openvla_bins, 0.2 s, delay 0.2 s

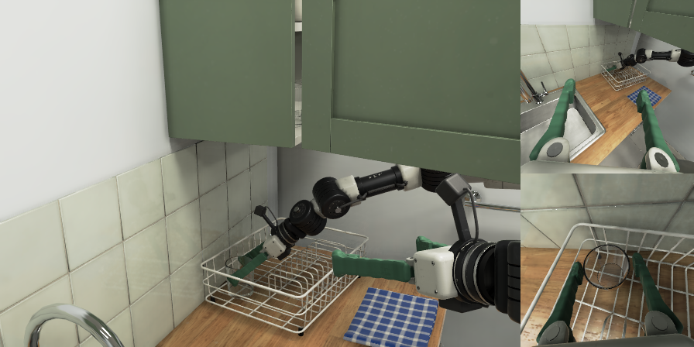R -57 264 1396, -72 60 34, 21 -28 94, 100. L 168 112 691, -39 5 92, 92 -8 39, 124. Camera 742, -2 -96 -28

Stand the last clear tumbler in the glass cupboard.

128 128 128 128 128 128 127 128 128 128 128 128 128 255
